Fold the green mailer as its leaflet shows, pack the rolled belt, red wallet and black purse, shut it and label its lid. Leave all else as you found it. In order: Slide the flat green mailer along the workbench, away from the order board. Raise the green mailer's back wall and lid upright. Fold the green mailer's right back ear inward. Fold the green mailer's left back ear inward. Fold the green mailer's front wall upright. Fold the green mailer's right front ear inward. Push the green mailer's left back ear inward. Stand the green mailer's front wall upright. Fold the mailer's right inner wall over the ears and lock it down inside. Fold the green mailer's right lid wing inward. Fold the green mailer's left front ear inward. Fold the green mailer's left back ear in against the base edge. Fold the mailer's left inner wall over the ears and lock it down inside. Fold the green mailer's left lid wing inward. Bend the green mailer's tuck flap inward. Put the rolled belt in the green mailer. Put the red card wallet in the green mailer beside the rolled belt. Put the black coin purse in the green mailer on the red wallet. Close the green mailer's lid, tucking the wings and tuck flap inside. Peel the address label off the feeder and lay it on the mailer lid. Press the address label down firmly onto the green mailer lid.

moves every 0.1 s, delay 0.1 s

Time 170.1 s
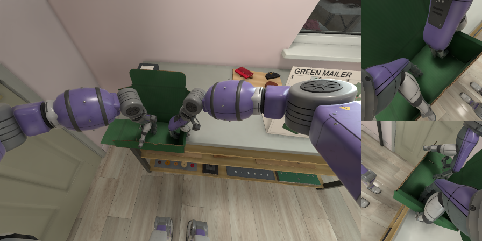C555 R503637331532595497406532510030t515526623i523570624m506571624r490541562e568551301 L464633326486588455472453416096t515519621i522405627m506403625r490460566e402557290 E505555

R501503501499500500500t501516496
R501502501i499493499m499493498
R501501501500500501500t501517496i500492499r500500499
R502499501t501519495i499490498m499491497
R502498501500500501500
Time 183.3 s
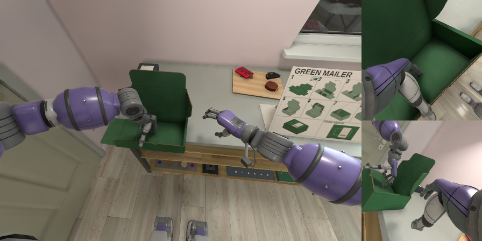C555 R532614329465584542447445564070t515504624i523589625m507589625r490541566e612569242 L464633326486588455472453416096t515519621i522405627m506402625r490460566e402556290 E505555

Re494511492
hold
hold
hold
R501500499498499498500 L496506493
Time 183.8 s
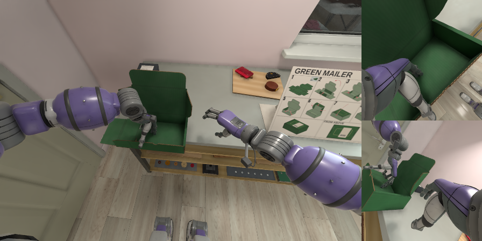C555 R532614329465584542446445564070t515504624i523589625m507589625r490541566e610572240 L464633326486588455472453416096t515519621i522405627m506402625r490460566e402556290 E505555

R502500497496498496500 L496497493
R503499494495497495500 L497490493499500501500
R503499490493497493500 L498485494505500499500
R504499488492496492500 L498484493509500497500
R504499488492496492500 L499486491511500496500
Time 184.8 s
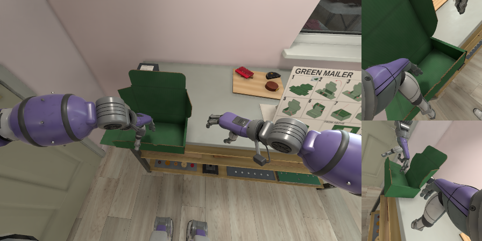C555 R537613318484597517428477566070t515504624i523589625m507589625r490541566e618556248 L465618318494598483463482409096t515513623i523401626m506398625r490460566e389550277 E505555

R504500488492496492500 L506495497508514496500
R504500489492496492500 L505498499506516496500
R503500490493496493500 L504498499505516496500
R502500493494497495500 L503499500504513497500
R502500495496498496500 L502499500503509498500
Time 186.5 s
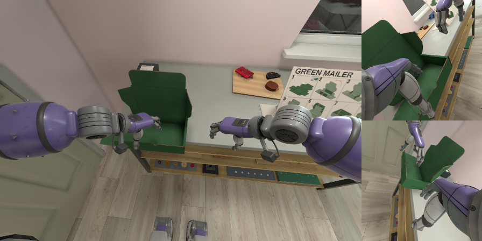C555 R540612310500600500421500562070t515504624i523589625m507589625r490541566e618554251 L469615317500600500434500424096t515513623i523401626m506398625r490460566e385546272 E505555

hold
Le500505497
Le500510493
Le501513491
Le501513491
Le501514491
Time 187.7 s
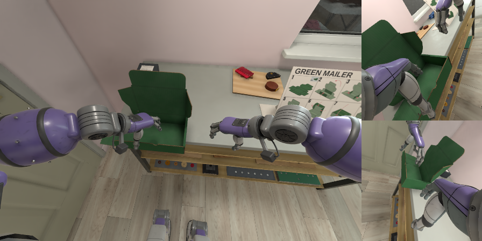C555 R540613311500600500421500562070t515504624i523589625m507589625r490541566e617554251 L469615317500600500434500424096t515513623i523401626m506398625r490460566e386555267 E505555

B500509500
B500514500
B500520499
B500524499
B500528499
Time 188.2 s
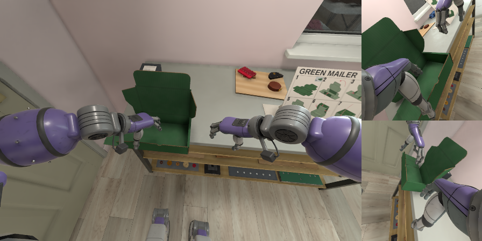C555 R540613311500600500421500562070t515504624i523589625m507589625r490541566e616554252 L469615317500600500435500424096t515513623i523401626m506398625r490460566e384555267 E505555

B500531500
B500534499
B500535499
B500537499
B500538500
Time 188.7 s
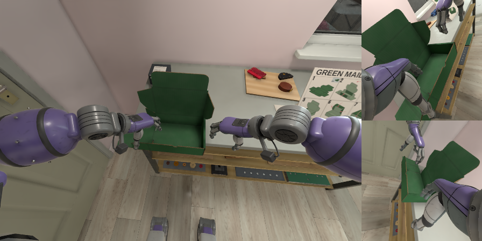C555 R540613311500600500421500562070t515504624i523589625m507589625r490541566e615554252 L469615317500600500434500424096t515513623i523401626m506398625r490460566e384555267 E505555

R499500500 B500537499
B500535499
B500533499
B500530500
B500528499
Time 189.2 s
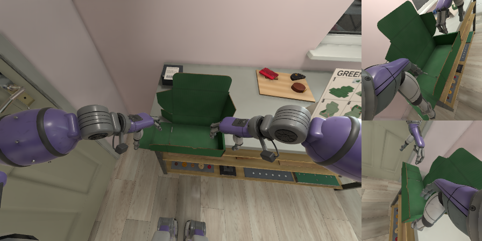C555 R540613311500600500421500562070t515504624i523589625m507589625r490541566e616554252 L469615317500600500434500424096t515513623i523401626m506398625r490460566e384555267 E505555

B500524499
B500519500
B500514500
B500508500
hold
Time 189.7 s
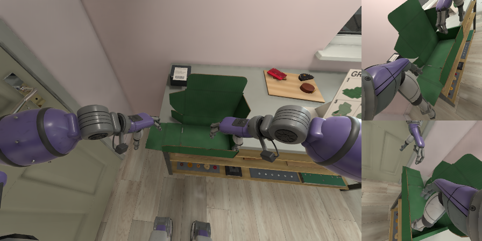C555 R540613311500600500421500562070t515504624i523589625m507589625r490541566e618554251 L469615317501600500434500424096t515513623i523401626m506398625r490460566e386555267 E505555

hold
hold
hold
hold
R499503508500502500500t500497500i500503500m500503500 L496502495500503500500t500497501i500494499m500498500
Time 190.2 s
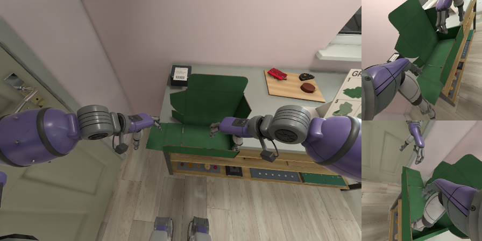C555 R540613311500600500421500562070t515504624i523589625m507589625r490541566e617554251 L469615317500600500435500424096t515513623i523401626m506398625r490460566e386555267 E505555

R499507517500504500500t500492500i500508500m500508500 L492503489500506500500t500499500i500493498m500496500
R498511524500505500500t500487500i500510501m500513500 L488505484500509500500t500499500
R498514527500506500500t500486499i500513499m500514500 L485506480500511500500
R498519523500505500500 L484508477500513500500
R499523516 L485511476500512499500
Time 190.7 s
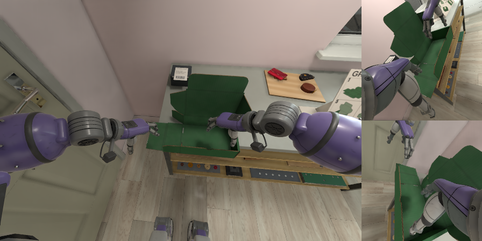C555 R539618321500600500426500568096t515490624i524603625m507604626r490541566e612560258 L464617310500600500424500435096t515512623i523395625m506394625r490460566e380547260 E505555

R500527510500501500500 L490519476501509498500
R501527508 L496526477502506498500
R501528506 L500529479502503498500
R501527506 L502528482501502497500
R500524505 L502522487501501497500
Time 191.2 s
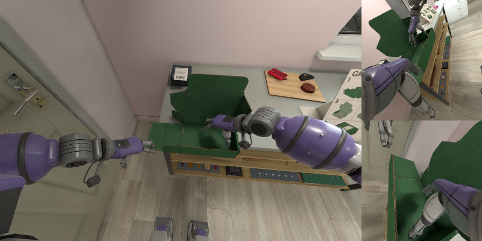C555 R539632326500600499427500569096t515487623i524605624m507606626r490541566e608566259 L460629298504600503417504445096t515512623i523395625m506394625r490460566e379548255 E505555

R501522504 L501517490501501498500
R500517502 L501508495
R500514500 L501503498
R501512499m499501500
hold
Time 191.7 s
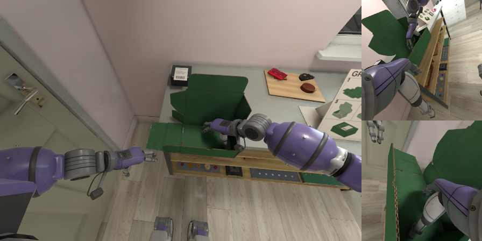C555 R539640329498600502427498569096t515487623i524605624m507605625r490541566e605569260 L461635295506600504416507446096t515512623i523395625m506394625r490460566e380550254 E505555

Rm499502501
Rt500502501m499503501
Rm498504502
hold
Rm498505502 L500499503
Rt500503501
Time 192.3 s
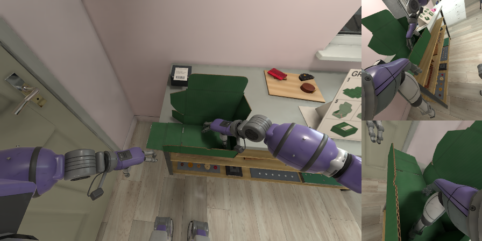C555 R539640329498600503427497569096t515487623i524605624m507604625r490541566e605569260 L461635295506600504416507446096t515512623i523395625m506394625r490460566e380550255 E505555

Rm498506501 L500499503
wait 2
Rm498507500
hold
Rm498508500
Rt500503501
Rm497508500
hold
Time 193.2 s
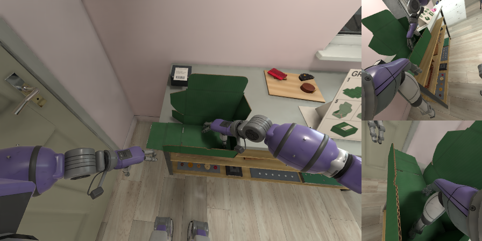C555 R539640328498600503427497569096t515488623i524605624m506606626r490541566e606569260 L461635295506600504416507446096t515512623i523395625m506394625r490460566e380550255 E505555

Rm498507500
hold
Rm499502500
R501510498t500502501m499501500
Rm499500500
Rm500499501
Rm500499501
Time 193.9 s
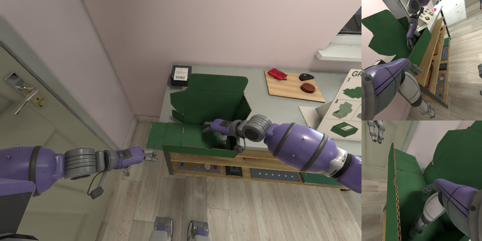C555 R539640328499600502427498569096t515488623i524605624m505610624r490541566e605569260 L461635295506600504416507446096t515512623i523395625m506394625r490460566e380550255 E505555

Rm500498501
Rm500497501
L501501501
Rm501496502 L509501503
Rm501495502 L520500506
L526499513500502501500
Rm501494502 L527499519500504501500
Rt500503501m501493503 L519499527499506502500
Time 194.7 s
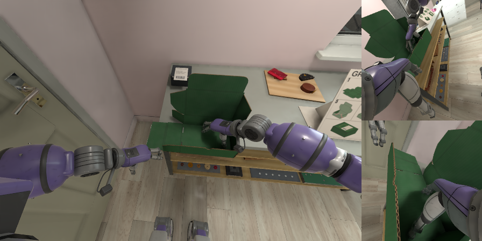C555 R539640329499600502428498569096t515487623i524605624m506610624r490541566e605569260 L469635299505600504415506448096t515512623i523395625m506394625r490460566e384558260 E505555

L510498534498509503500
Rm501492503 L506498534498511504500
Rm501492502 L507498530498511503500
Rt499504501m501491502 L510498525499512503500
L511498521499512503500e516498527
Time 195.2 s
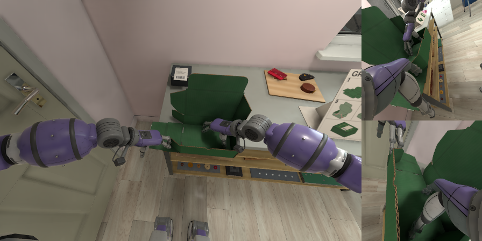C555 R539640329498600503428497569096t516487623i524605624m506609625r490541566e605569260 L475634314500600500407500464096t515512623i523395625m507394626r490460566e392559275 E505555

Rm501491502 L512498518499513503500
Rm501490502 L511499515499512503500
Rt499505501 L512499513499512502500m500498499
Rm501489502 L513499512499513502500
Rt498504500 L515499511499513502500
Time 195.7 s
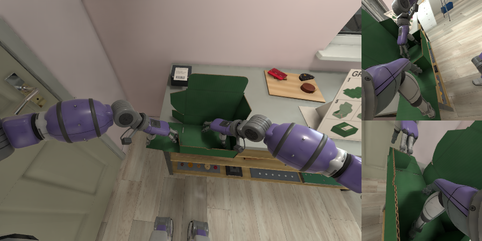C555 R539640329498600503428497569096t516487622i524605624m506609625r490541566e605569260 L481633322495600499401495486096t515512623i523395625m506394625r490460566e401559287 E505555

Rt498502500 L516500509498512501500
Rt498499499m501488502 L516500507497512501500m499498500
Rt497496499 L517500505496513501500
L518500502496512501500
Rm501488502 L520500499495511501500
